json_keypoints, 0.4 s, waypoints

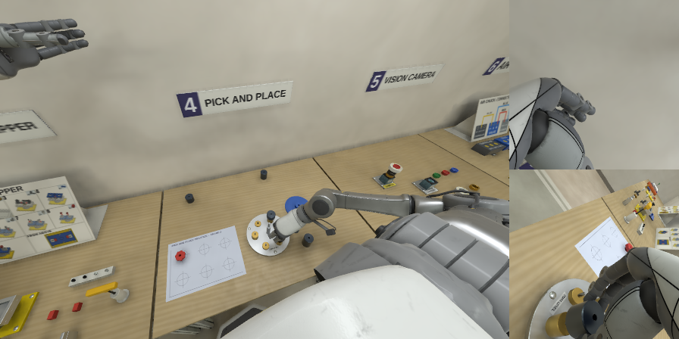R 330 -280 91, 26 -3 -96, 7 100 -1, 33, tips 14 24 134, 26 74 136, 7 73 135, -11 46 60. L 694 76 713, -6 -99 9, -100 7 1, 104, tips 9 10 133, 25 -112 135, 7 -113 135, -11 -113 131. Camera 126 -41 760, 61 -35 -71, -49 -87 0
{"right": {"points": [298.9, -276.9, 207.0, 328.5, -306.4, 91.5, 332.2, -253.6, 91.1], "thumb": [14.3, 24.2, 133.9], "index": [26.0, 73.9, 135.7], "middle": [6.8, 72.7, 135.4], "ring": [-10.9, 46.2, 60.0]}, "left": {"points": [701.8, 195.1, 702.2, 632.4, 79.9, 713.8, 755.9, 71.8, 712.3], "thumb": [8.8, 9.9, 133.1], "index": [24.9, -112.5, 134.8], "middle": [6.5, -112.5, 135.3], "ring": [-11.4, -113.2, 131.3]}}

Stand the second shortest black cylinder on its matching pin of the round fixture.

{"right": {"points": [298.4, -276.1, 203.1, 329.7, -297.6, 87.7, 332.4, -259.7, 87.6], "thumb": [15.3, 37.6, 130.9], "index": [24.7, 64.9, 133.7], "middle": [6.8, 67.5, 134.0], "ring": [-10.8, 46.2, 60.0]}, "left": {"points": [702.2, 195.0, 701.8, 632.8, 79.8, 713.4, 756.3, 71.7, 712.1]}}
